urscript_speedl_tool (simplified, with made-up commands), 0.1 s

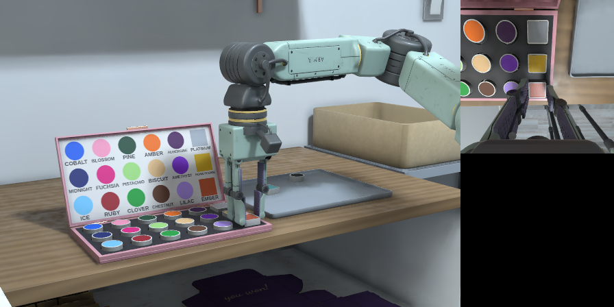R 27 310 1035, 0 100 1, 87 0 49, 31. Base. Camera 345, 0 20 98, 100 1 0

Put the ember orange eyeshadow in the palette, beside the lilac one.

speedl(in_tool([-0.003, 0.001, 0.004, 0.02, -0.03, 0.04]), a=5)
rq_move(196)
set_base([0.000, 0.000, 0.00])
